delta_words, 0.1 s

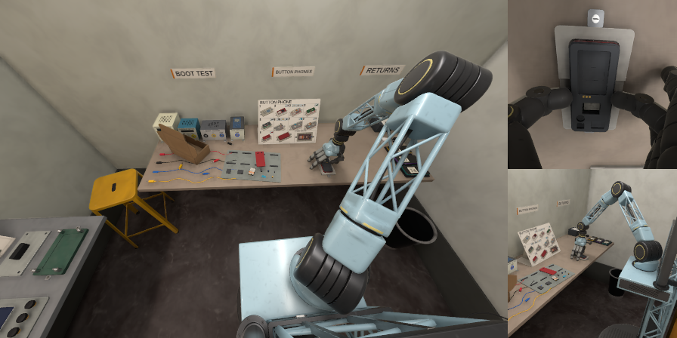R 452 815 683, -2 100 0, -100 -2 -4, 47, tips 0 -37 158, 30 96 176, 0 33 160, -30 95 176. Camera 1638, 0 79 61, 100 0 0

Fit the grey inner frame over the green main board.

R down 3 close 3t500501500i500500500m500499500r500500500
